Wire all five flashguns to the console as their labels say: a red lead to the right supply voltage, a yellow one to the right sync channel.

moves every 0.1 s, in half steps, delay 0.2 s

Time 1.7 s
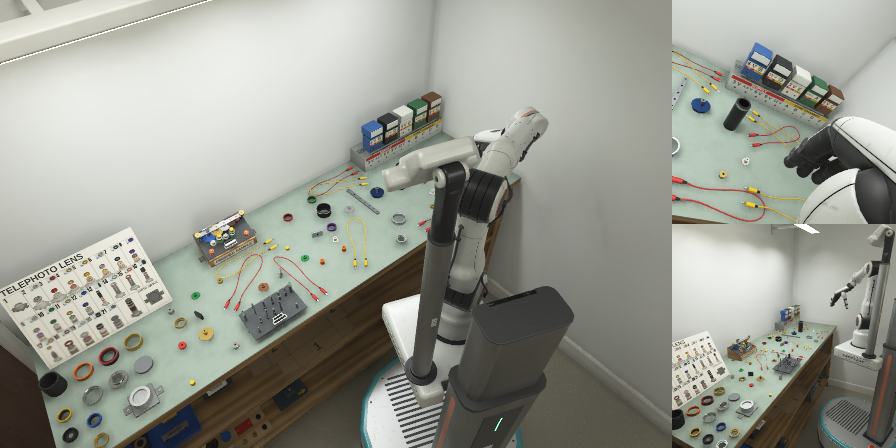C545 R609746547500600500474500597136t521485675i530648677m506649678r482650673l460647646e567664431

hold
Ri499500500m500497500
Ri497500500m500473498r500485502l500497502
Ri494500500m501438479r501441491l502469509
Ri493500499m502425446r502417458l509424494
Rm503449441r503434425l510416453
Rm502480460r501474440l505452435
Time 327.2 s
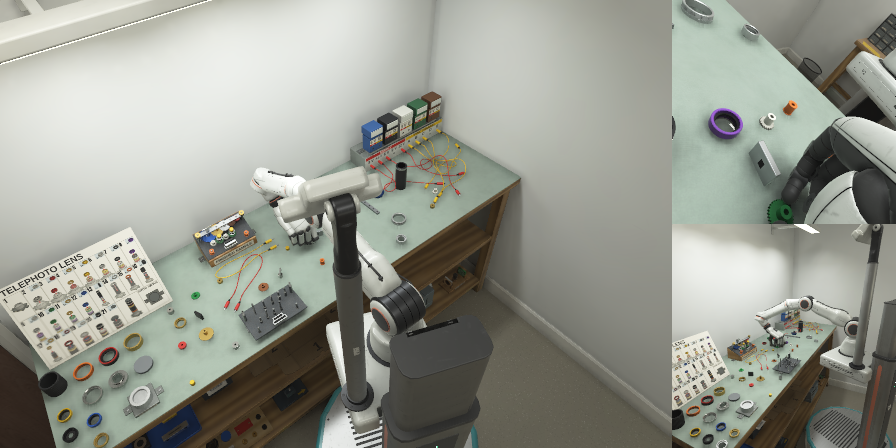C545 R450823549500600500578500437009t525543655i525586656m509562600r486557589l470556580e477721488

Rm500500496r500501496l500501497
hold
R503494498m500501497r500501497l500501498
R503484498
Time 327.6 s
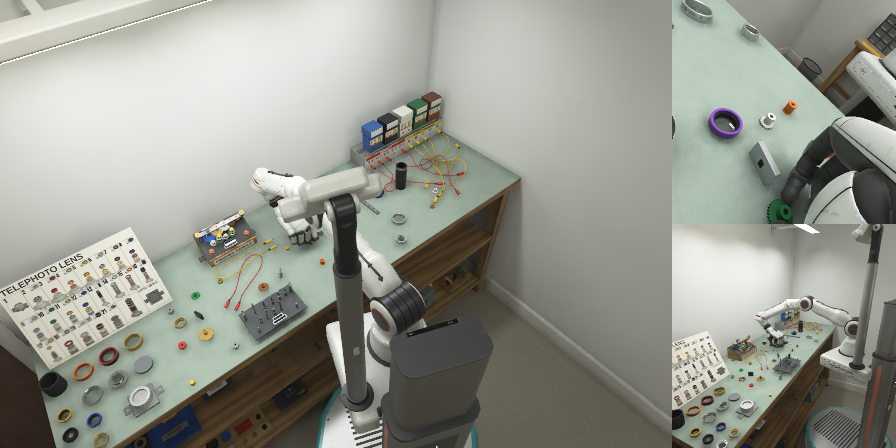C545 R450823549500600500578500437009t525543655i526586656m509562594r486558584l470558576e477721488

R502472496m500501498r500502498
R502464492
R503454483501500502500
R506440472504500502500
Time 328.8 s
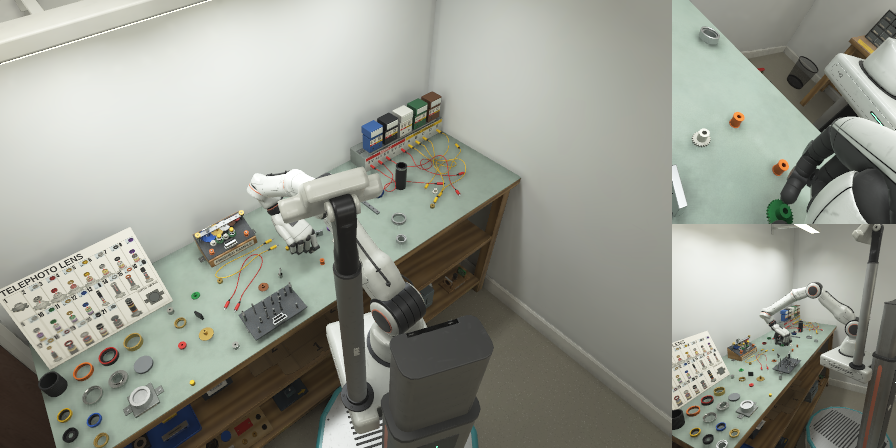C545 R452815527499600501578501437009t525544654i526586657m509563591r486560581l469559574e480699475

R504520495
R503508498
hold
hold
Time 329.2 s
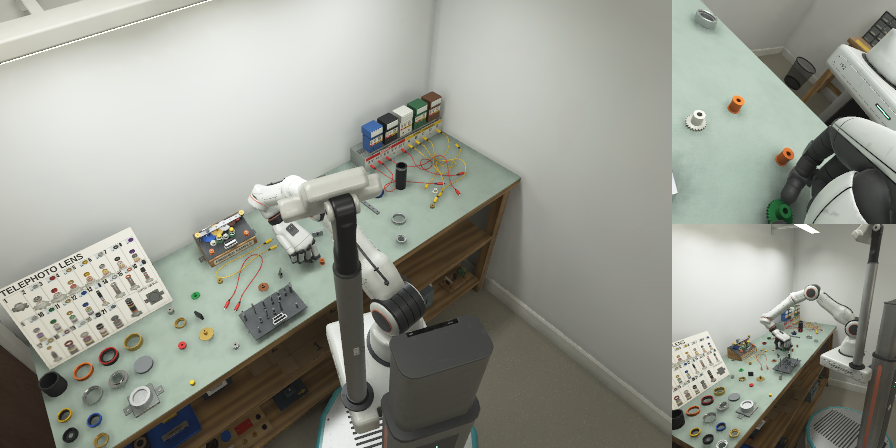C545 R452822525500600500578500437009t525544654i526586657m509563591r486560581l469559574e479702476

hold
R502500499
R502502499
R502504499
R502504499
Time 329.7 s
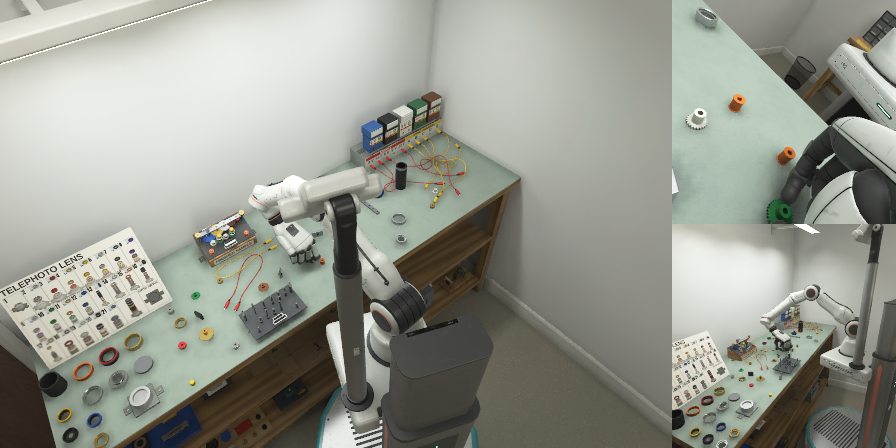C545 R452823525500600500578500437009t525544654i526586657m509563591r486560581l469559574e479702476

R503506498
R502498499
R502496499
hold
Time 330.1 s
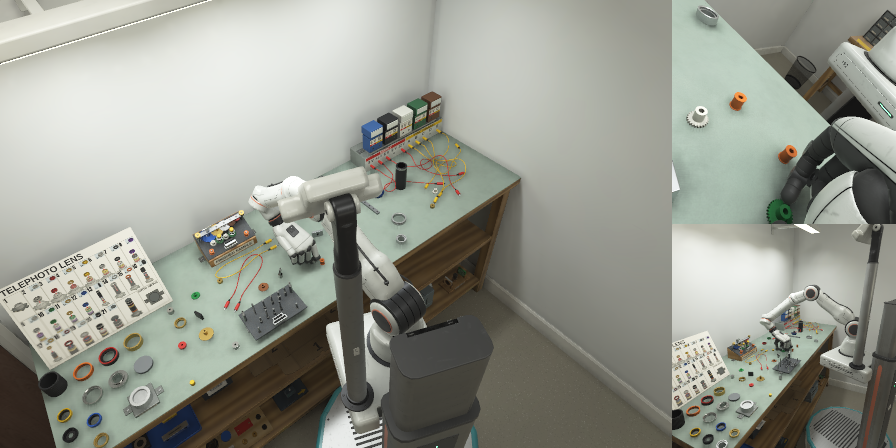C545 R452823525500600500578500437010t525543654i526586656m509563591r486560581l469559574e479702476

hold
hold
hold
Rt500503500i500498499
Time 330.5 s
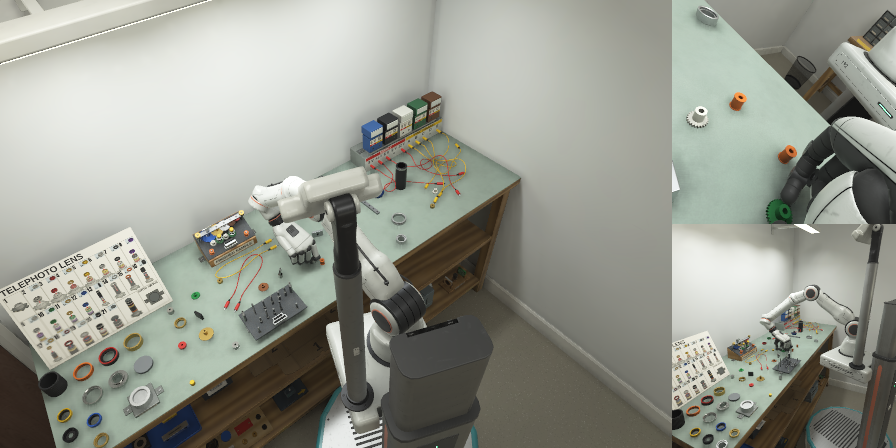C545 R452823525500600500578500437010t525543654i526586657m509563591r486560581l469559574e479702476

Rt500501500i500499500
Rt500499500i500501500
Rt500498499i500502500
Rt500497500i500503500
Rt500494500i499508500m500499506r500499502l501498503
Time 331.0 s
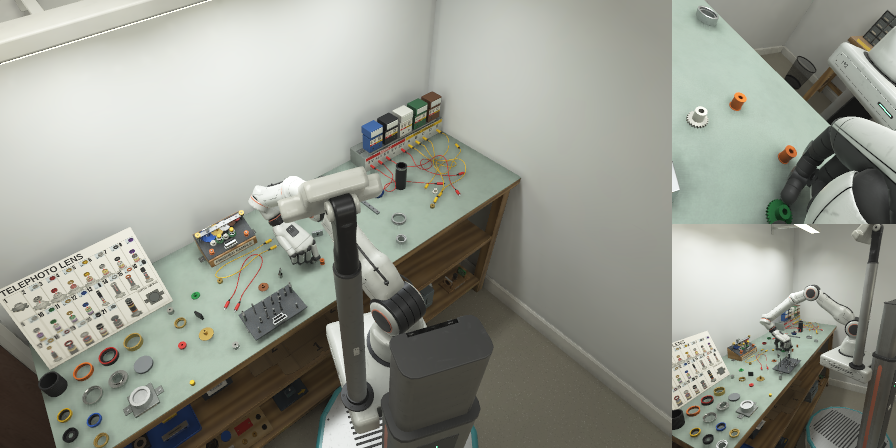C545 R452823525500600500578500437010t525543655i526586657m509563591r486560581l469559574e479702476

Rt499492501i498510500m500500508r500496505l501497504
Rt499495500m500500509r500498509l500499503
Ri499504500m500499507r500499507l500499502
Rm500499505r499501505l500500502
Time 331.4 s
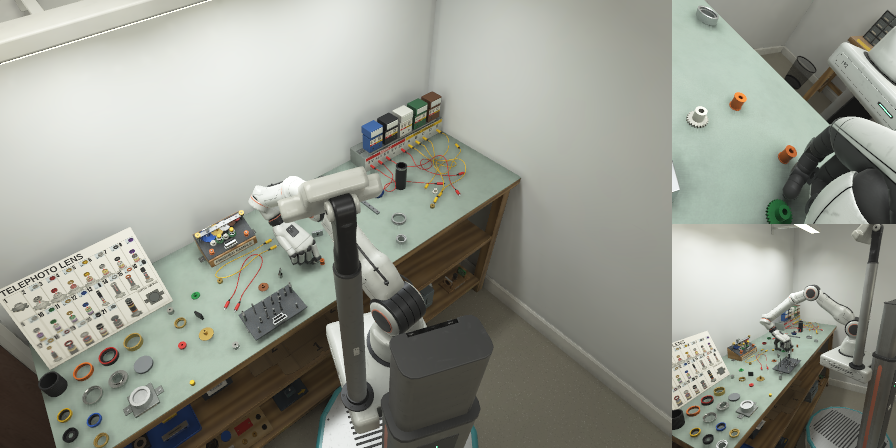C545 R452823525500600500578500437022t524535655i524596656m509563598r486557585l470556578e479702476

Ri500501500m500500503r500500503l500500502
Rr500500503l501500502
R503496498m500500501l501500502
R503488498l500500502
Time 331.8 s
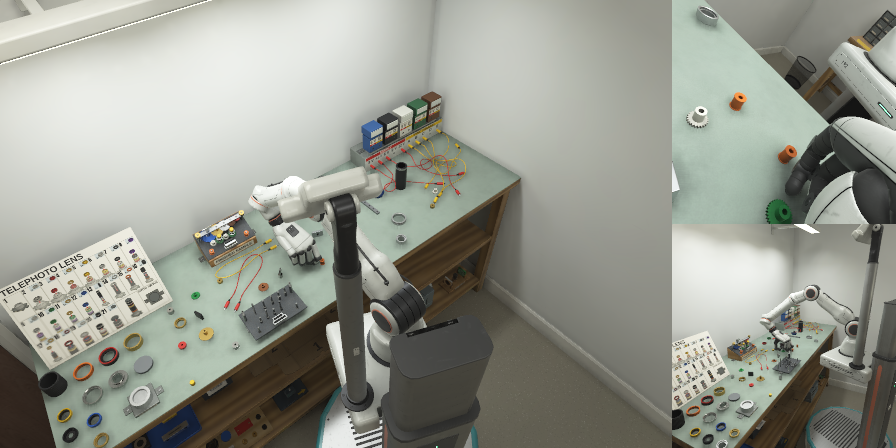C545 R452823525500600500578500437024t524535654i524598656m509562605r486557592l469556580e479702476

R502480499l500500503
R502470499
R502460499
R502440499
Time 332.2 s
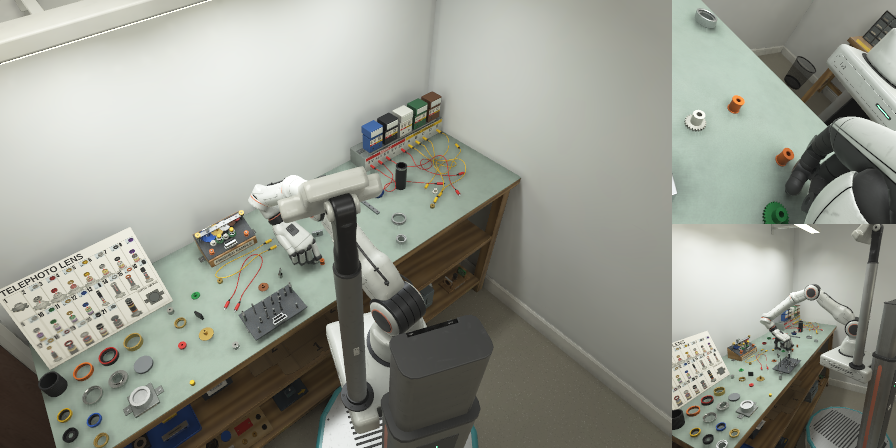C545 R452820525500600500578500437024t524535654i524599656m509562605r486557594l469556583e480700475

R502434499
R503458498
hold
hold
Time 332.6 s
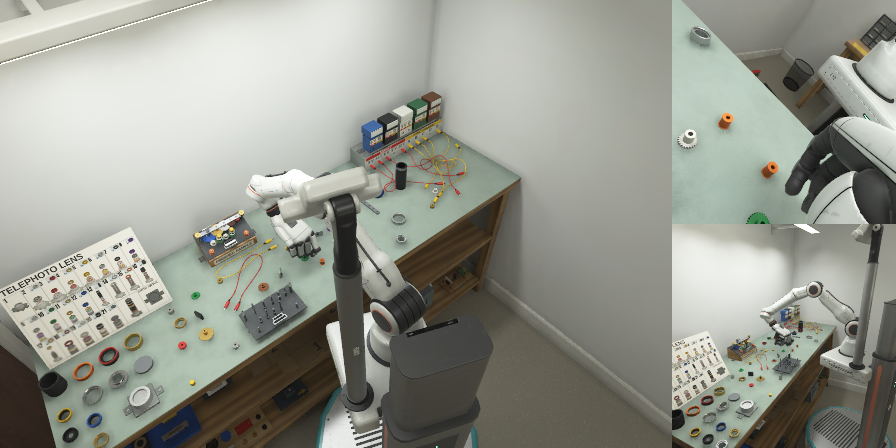C545 R452808525499600500578501437024t524535654i524599656m509562605r486557594l469556584e482695472

hold
R482498505t500505500i500496500
R458500513502502499500t501510500i501490500
R438502519506510498500t500501500i500499500
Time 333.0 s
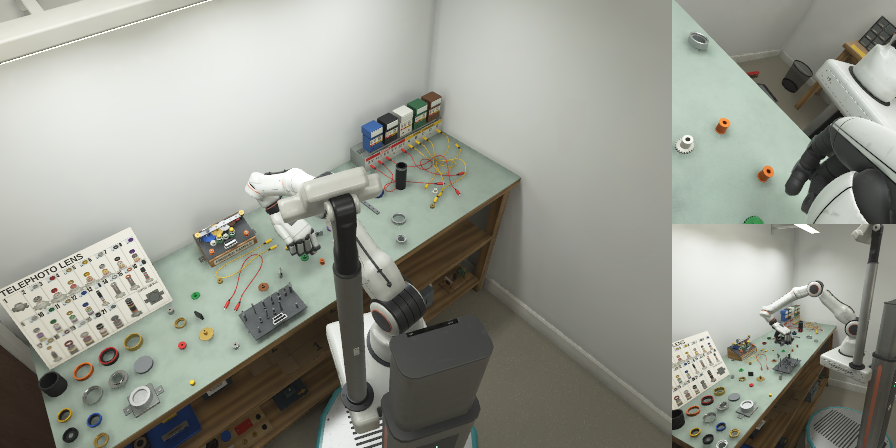C545 R451808525500600500578500437023t524535654i524598656m509562605r486557594l469556584e481696473

R422504523513518498500t500502499i500498499m500500498r500500497l501500499
R408504524519528500500t501500500i501495500m500500501r500499500l501499501
R399506525522534500500t501502500i501495500m500500501r500500501
R410512523521530503500t500503500i500495500l500500501
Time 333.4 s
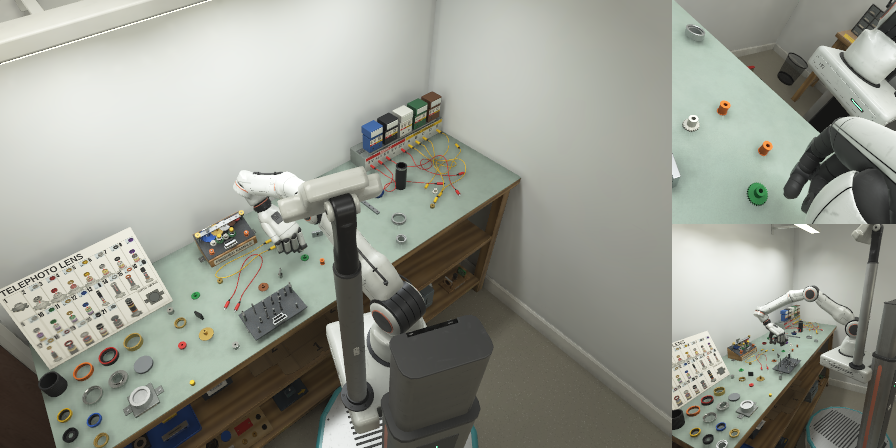C545 R433809531503600508568504427014t524541654i524592656m509561604r486557593l470556584e472709476

R427518519518524505500t500504500i500497500
R454524514511512505500
R477530508t500503500
R493520504t500500499i500498499m500500499r500500499l500500499
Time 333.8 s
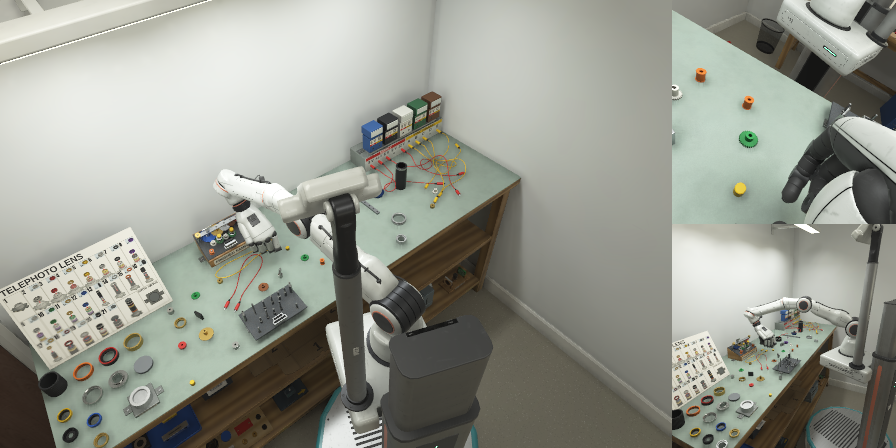C545 R418812536506598518555512417009t525544654i525588657m509561605r486557594l470556585e465726479

Rt500502499i501496498m500500496r500500496l500500496
Rt500499501i500499500m500501500r499500500l501500500
Rt500502500i500498500m500501500r499500500l501500500
R502498499500498500500t500501501i500502501m500500503r500500502l500500502
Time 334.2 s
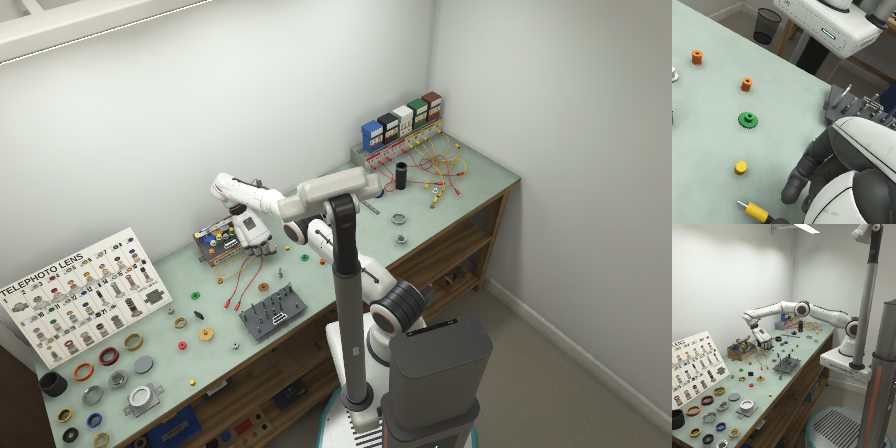C545 R416816537504598519555514417006t525546654i526585656m509561603r486557592l470556583e464728479

R503500498501488494500i500501500l500500501
R504502495501478490500
R502502496500472486500
R504502499502474484500
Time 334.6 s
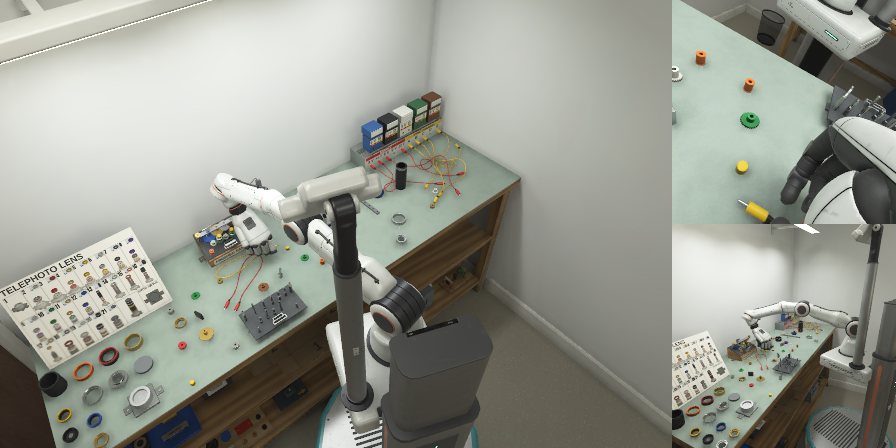C545 R416816537506598520560512421005t525547655i526586656m509561605r486557594l470556584e462729478

R513514506502484492500
R519522511
R519524514
R510522508
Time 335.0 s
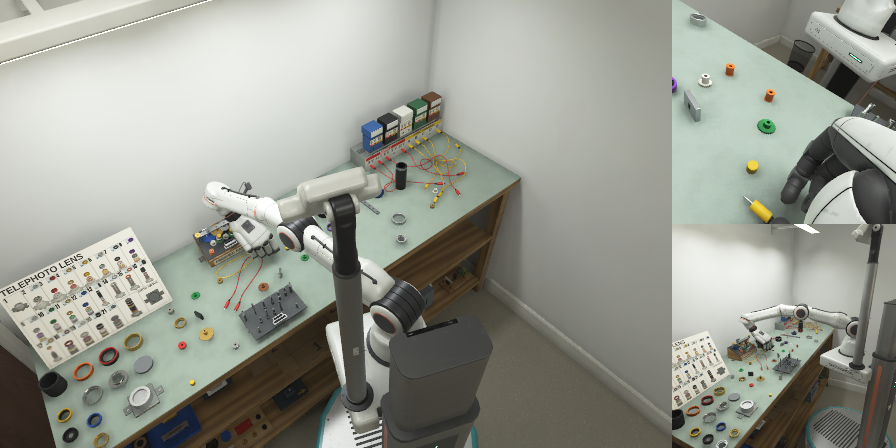C545 R418818538510597521572507431005t525547655i525586656m509561606r486557594l470556585e461733478

R506514501502500499500
R504508499
R502502499
hold
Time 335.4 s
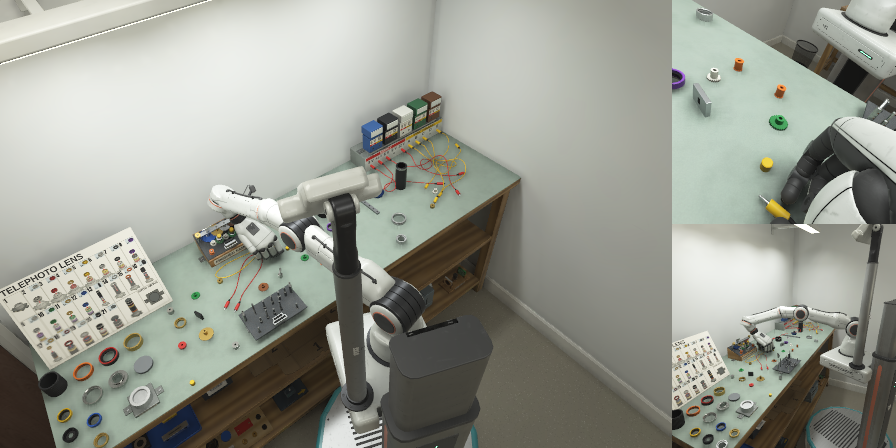C545 R420823539511597521572507431005t525547655i525586656m509561606r486557594l470556585e461735478

hold
hold
hold
R503500498
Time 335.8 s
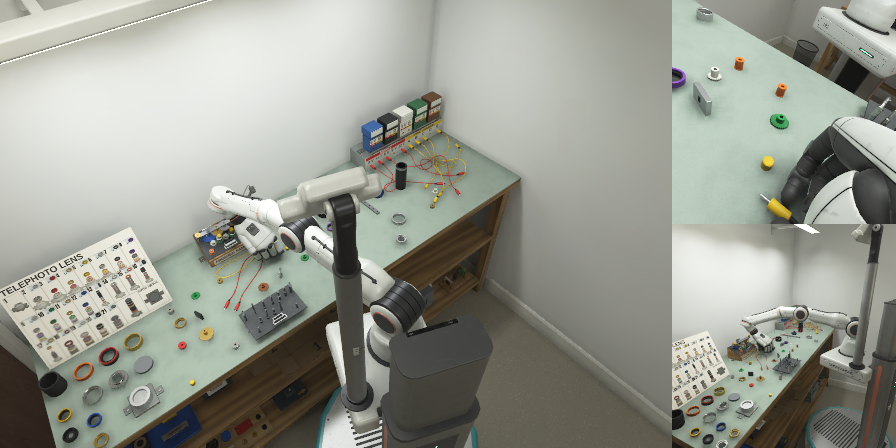C545 R420823540511597522572507431005t525547655i525586656m509561606r486557594l470556585e461735478

hold
R502502499
Ri499501501
hold
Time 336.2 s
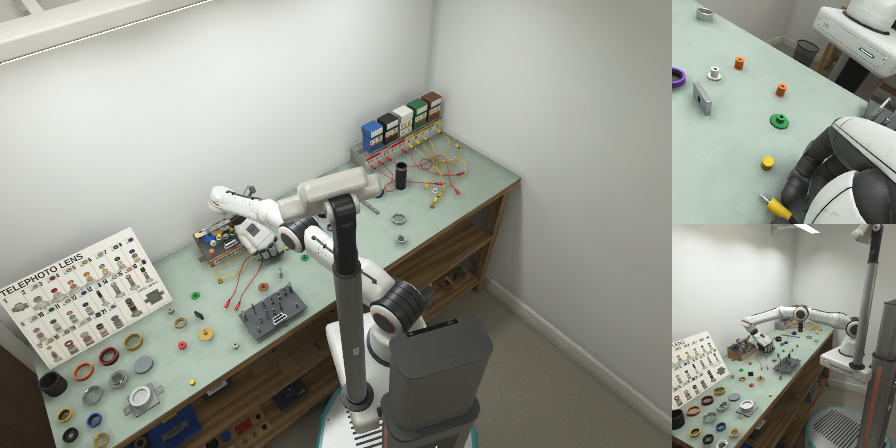C545 R420823539511597522572507431005t525547655i526586656m509561606r486557594l470556585e461735478

Rt500505500i500496501
hold
Rt500504500i501496501
Rt500503500i501495501
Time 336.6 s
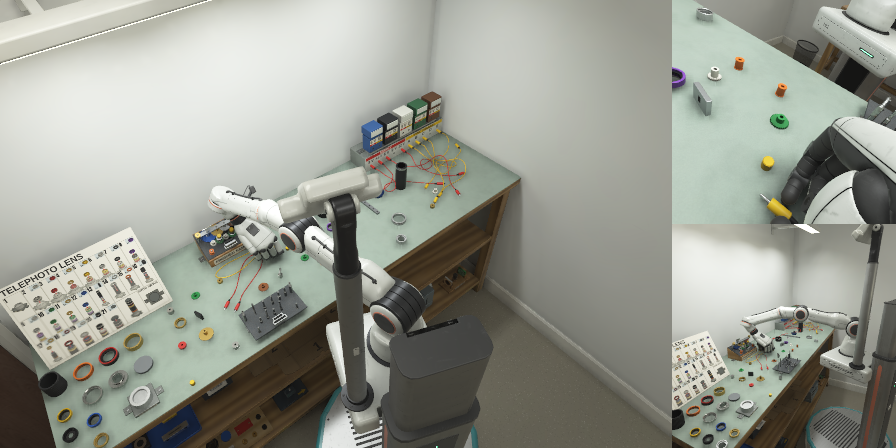C545 R420823539511597521572507431000t525551655i525583656m509561606r486557594l470556585e461736478

Rt499499500i500495500
R504500499t500500499i500499499m500500499
Rt501505497i501496497m500500496r500500497l501500497
R502500499t501511495i501493496m500499495r500500496l501501496
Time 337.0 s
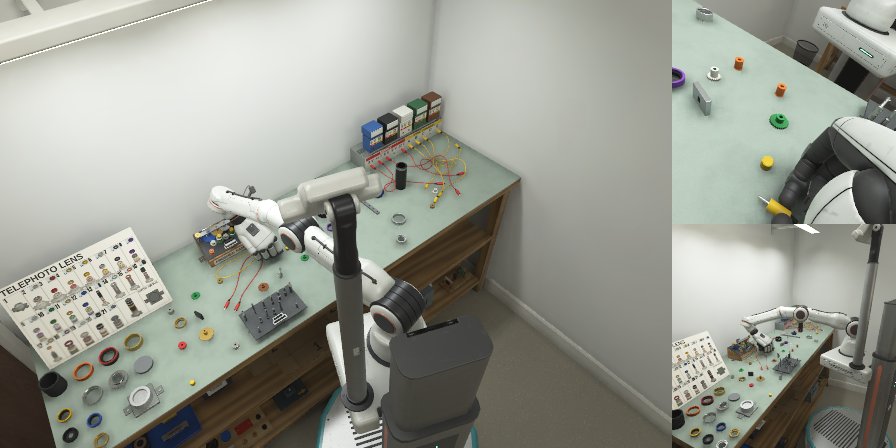C545 R420823539511597521572507431000t524551655i526580656m509561605r486557594l470556584e461735478

Rt501510495i501492496m500500495r500500496
Rt501510496i501491496m500500495r500500496l501501496
Rm500500495r500500496
Rt502506498i501494498m500500496r500501496l500501497
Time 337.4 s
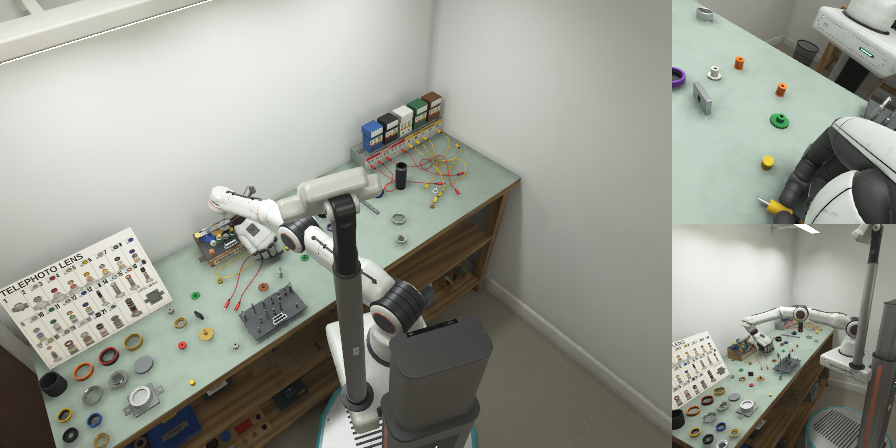C545 R420824539511597521572507431000t524554653i526579656m509561598r486557588l470557579e461735478

Rt502503499i501497499m500500496r500501496l500501497
R503488498m500500496r500501496l500501497
R503468498t501505498i501495498m500501496r500501496l500501497
R498444494501498502500t500504499i500496498m500501497r499501497l500501497
